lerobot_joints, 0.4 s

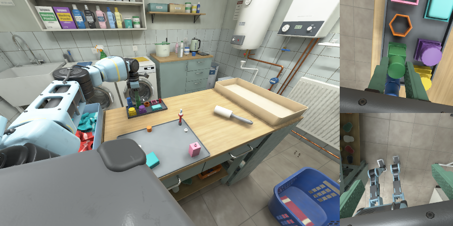R joints 144 42 -73 109 -58 114 -103, 387 -191 343, 0 0 -100, 0 -100 0, 110. L joints 132 73 -111 53 98 -86 -46, 467 698 85, 0 0 -100, -42 -91 0, 26. Torso joints 395. Base. Head 47 38. Camera 176 63 472, 53 58 -62, 73 -68 0
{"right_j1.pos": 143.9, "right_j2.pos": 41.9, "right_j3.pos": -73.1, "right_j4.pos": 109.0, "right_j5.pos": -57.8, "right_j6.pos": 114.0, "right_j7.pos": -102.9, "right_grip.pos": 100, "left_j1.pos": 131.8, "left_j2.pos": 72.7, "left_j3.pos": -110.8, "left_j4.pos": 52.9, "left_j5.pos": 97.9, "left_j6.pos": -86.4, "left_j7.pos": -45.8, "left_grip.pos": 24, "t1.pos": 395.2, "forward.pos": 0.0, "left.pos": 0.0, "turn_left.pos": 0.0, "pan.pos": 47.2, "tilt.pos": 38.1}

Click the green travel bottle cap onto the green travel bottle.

{"right_j1.pos": 143.8, "right_j2.pos": 41.9, "right_j3.pos": -73.1, "right_j4.pos": 109.0, "right_j5.pos": -57.9, "right_j6.pos": 114.0, "right_j7.pos": -102.9, "right_grip.pos": 100, "left_j1.pos": 131.8, "left_j2.pos": 72.8, "left_j3.pos": -110.8, "left_j4.pos": 53.1, "left_j5.pos": 97.8, "left_j6.pos": -86.5, "left_j7.pos": -45.7, "left_grip.pos": 40, "t1.pos": 395.3, "forward.pos": 0.0, "left.pos": 0.1, "turn_left.pos": 0.0, "pan.pos": 47.2, "tilt.pos": 38.1}
